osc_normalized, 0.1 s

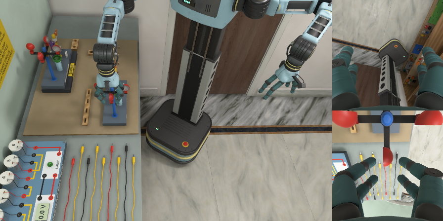R 633 -96 263, 5 6 -100, -58 82 3, 37, tips 18 -27 131, 19 27 131, -19 27 131, -19 -26 131. L 252 470 324, 0 -1 -100, 77 -64 0, 112, tips 19 66 131, 19 -66 131, -19 -66 131, -19 66 131. Base. Camera 1180 408 1139, -56 -26 -79, -51 85 8

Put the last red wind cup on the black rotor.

[-0.021, 0.078, 0.094, 0.000, 0.000, 0.000, 0.34, 0.000, 0.000, 0.000, 0.000, 0.000, 0.000, 0.000, 0.000, 0.000, 0.000, 0.000, 0.000, 0.000, 0.000, 0.000, 0.000, 0.000, 0.000, -1.00, 0.000, 0.000, 0.000, 0.000, 0.000, 0.000, 0.000, 0.000, 0.000, 0.000, 0.000, 0.000, 0.000, 0.000, 0.000]
